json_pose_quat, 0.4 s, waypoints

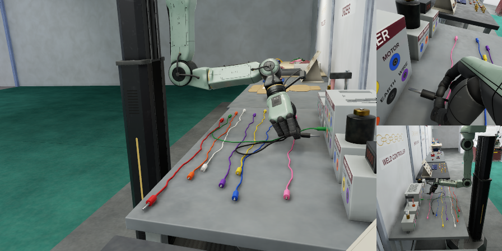R 478 -166 41, 42 2 -91, -20 -97 -12, 0, tips 23 45 128, 26 64 131, 8 54 76, -14 52 68. Base. Camera 362 -1217 364, -23 94 -25, 97 23 -5
{"arm": {"position": [0.478, -0.166, 0.041], "rotation": [0.037, -0.970, 0.113, -0.213], "gripper": 0.000, "thumb": [0.023, 0.045, 0.128], "index": [0.026, 0.064, 0.131], "middle": [0.008, 0.054, 0.076], "ring": [-0.014, 0.052, 0.068]}, "base": [0.000, 0.000, 0.000]}

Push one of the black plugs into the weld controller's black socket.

{"arm": {"position": [0.499, -0.153, 0.032], "rotation": [0.049, -0.969, 0.093, -0.224], "thumb": [0.024, 0.052, 0.125], "index": [0.026, 0.057, 0.126], "middle": [0.008, 0.053, 0.076]}}
